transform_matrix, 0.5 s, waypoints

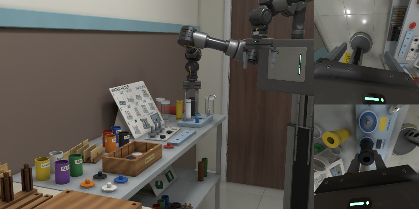R 189 -632 144, 0 0 -100, -73 68 0, 38. L 452 81 407, 0 0 -100, 26 -97 0, 110. Base. Camera 1800 1143 528, -59 -79 -17, -80 60 0
right matrix: -0.682 -0.731 0.000 0.189 -0.731 0.682 0.002 -0.632 -0.001 0.001 -1.000 0.144; gripper: 0.038
left matrix: 0.966 0.259 0.000 0.452 0.259 -0.966 0.004 0.081 0.001 -0.004 -1.000 0.407; gripper: 0.110
base: 0.000 0.000 0.000

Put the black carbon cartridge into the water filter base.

right matrix: -0.682 -0.731 0.000 0.190 -0.731 0.682 0.000 -0.631 0.000 0.000 -1.000 0.144; gripper: 0.050
left matrix: 0.966 0.259 0.000 0.452 0.259 -0.966 0.004 0.081 0.001 -0.003 -1.000 0.407
